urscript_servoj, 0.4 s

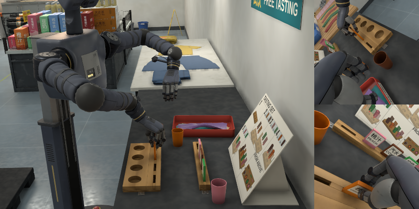R joints 84 32 -116 124 29 -69 95, 432 -55 84, -1 -1 -100, 96 28 -2, 3, tips 16 36 125, 24 53 126, 7 55 126, -10 43 56, -22 41 51. L joints 51 86 -62 124 111 -58 -54, 362 274 179, 0 0 -100, -14 99 0, 34, tips 15 -22 124, 21 -71 125, 4 -71 125, -12 -72 122, -28 -73 109. Torso joints 738. Base. Camera 1020 -1343 785, -38 86 -35, 92 39 -4
servoj([1.4596, 0.5564, -2.0235, 2.1653, 0.5110, -1.2004, 1.6647]) # right
rq_move(247) # right
set_thumb([0.016, 0.036, 0.125]) # right
set_index([0.024, 0.053, 0.126]) # right
set_middle([0.007, 0.055, 0.126]) # right
set_ring([-0.010, 0.043, 0.056]) # right
set_little([-0.022, 0.041, 0.051]) # right
servoj([0.8956, 1.4946, -1.0907, 2.1617, 1.9402, -1.0089, -0.9499]) # left
rq_move(166) # left
set_thumb([0.015, -0.022, 0.124]) # left
set_index([0.021, -0.071, 0.125]) # left
set_middle([0.004, -0.071, 0.125]) # left
set_ring([-0.012, -0.072, 0.122]) # left
set_little([-0.028, -0.073, 0.109]) # left
set_torso([0.738])
set_base([0.000, 0.000, 0.0000])

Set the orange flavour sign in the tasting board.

servoj([1.4574, 0.5474, -2.0414, 2.1553, 0.4964, -1.1910, 1.6804]) # right
rq_move(255) # right
set_thumb([0.021, 0.055, 0.118]) # right
set_index([0.020, 0.040, 0.120]) # right
set_middle([0.006, 0.048, 0.122]) # right
set_little([-0.021, 0.041, 0.052]) # right
servoj([0.8970, 1.4954, -1.0894, 2.1620, 1.9419, -1.0107, -0.9494]) # left
set_thumb([0.015, -0.023, 0.124]) # left
set_ring([-0.012, -0.071, 0.122]) # left
set_little([-0.028, -0.074, 0.109]) # left
set_torso([0.737])
set_base([0.000, 0.000, -0.0002])
